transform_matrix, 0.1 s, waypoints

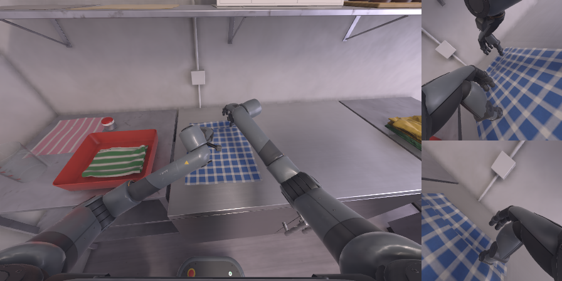R 778 -99 68, 26 10 -96, 90 33 28, 67, tips 17 5 124, 27 88 125, 6 88 125, -16 88 121. L 586 17 62, 17 -3 -98, -96 22 -18, 52, tips 17 -13 123, 27 -81 125, 6 -81 125, -16 -82 121. Base. Head 0 46. Camera 131 0 557, 70 0 -72, 0 -100 0
right matrix: -0.339 0.903 0.264 0.778 0.941 0.326 0.096 -0.099 0.000 0.281 -0.960 0.068; gripper: 0.067; thumb: 0.017 0.005 0.124; index: 0.027 0.088 0.125; middle: 0.006 0.088 0.125; ring: -0.016 0.088 0.121
left matrix: -0.220 -0.960 0.174 0.586 -0.976 0.218 -0.027 0.017 -0.012 -0.175 -0.984 0.062; gripper: 0.052; thumb: 0.017 -0.013 0.123; index: 0.027 -0.081 0.125; middle: 0.006 -0.081 0.125; ring: -0.016 -0.082 0.121
base: 0.000 0.000 0.000
head: 0.002 0.800

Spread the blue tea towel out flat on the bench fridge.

right matrix: -0.369 0.883 0.289 0.782 0.929 0.351 0.115 -0.089 0.000 0.311 -0.950 0.068; index: 0.027 0.090 0.125; ring: -0.017 0.088 0.121
left matrix: -0.253 -0.947 0.198 0.568 -0.967 0.250 -0.038 0.000 -0.013 -0.201 -0.980 0.060; gripper: 0.048; thumb: 0.017 -0.017 0.123; index: 0.027 -0.079 0.125; middle: 0.006 -0.082 0.125; ring: -0.016 -0.079 0.121
base: 0.001 0.000 0.000
head: 0.005 0.799
